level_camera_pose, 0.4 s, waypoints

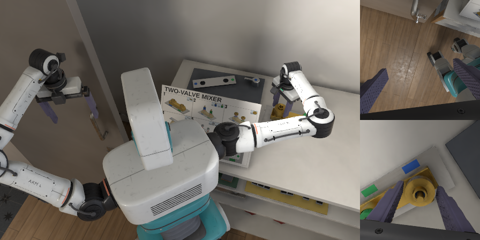R 364 1270 940, 0 100 0, -48 0 88, 64. L -426 894 671, 0 100 1, 100 0 10, 128. Base. Camera 1337, -6 81 58, 100 8 0
R591818485500600500452500588064 L394723418500600501600500510128 B500500500

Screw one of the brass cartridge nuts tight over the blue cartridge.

R591818485500600500414500551024
